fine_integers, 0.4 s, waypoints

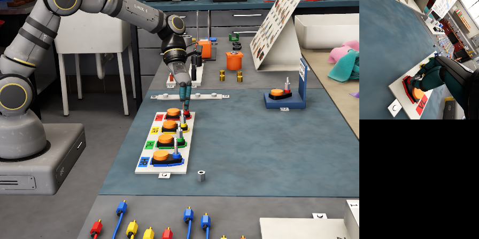R 476 133 44, 0 0 -100, 25 -97 0, 3, tips 14 28 104, 13 49 105, 5 38 53. Base. Camera 574 -1055 469, -9 93 -37, 100 8 -4
47627,13277,4420,-31109,-4025,-35,281,1397,2795,10407,1312,4890,10547,549,3783,5294,0,0,0

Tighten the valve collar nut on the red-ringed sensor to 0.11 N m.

47566,13393,4289,-31437,523,88,0,1587,4235,9898,1557,3331,9934,545,3730,5355,-10,-18,0
